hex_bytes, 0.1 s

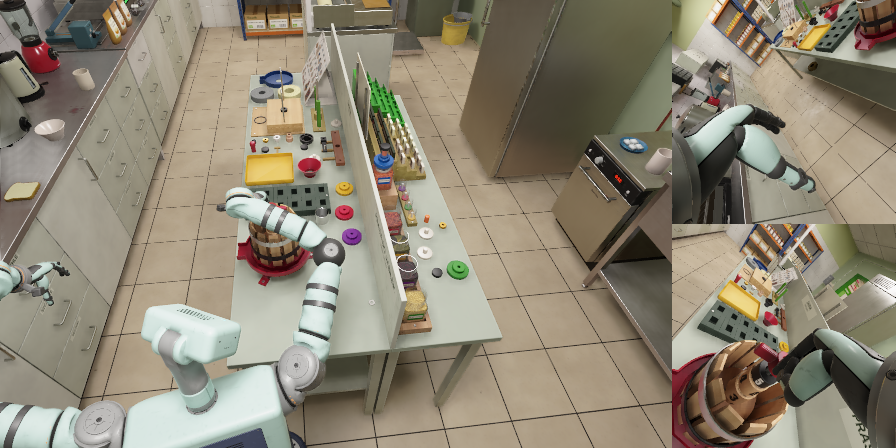R -242 920 896, 5 99 16, 30 -16 94, 0, tips 17 37 67, 14 40 104, 5 36 63. L -741 879 572, 0 100 0, 5 0 -100, 78, tips 13 6 104, 18 -85 105, 3 -84 105. Base. Camera 1221, 0 74 67, 100 0 0

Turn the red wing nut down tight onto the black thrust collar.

8177F98587FA7FD7EBFFF800800800800800800800800800800800800800800800081800800800800800800800800800800800800
